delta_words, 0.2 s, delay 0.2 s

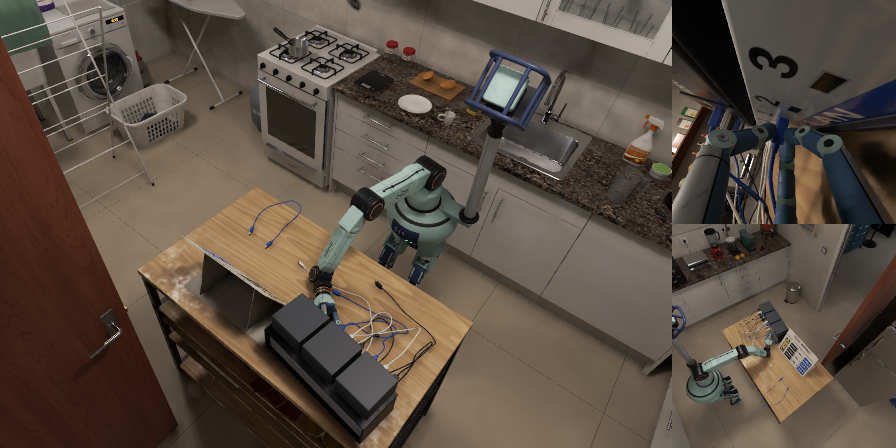R 65 1522 916, 13 1 -99, 19 98 3, 5, tips 0 -18 145, 5 4 145, -4 7 141. Base. Camera 1574, 4 72 69, 100 -6 0

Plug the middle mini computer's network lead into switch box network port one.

R left 2 near 1 tipaway 0 open 1t500498500i502501500m498501500 B500500500
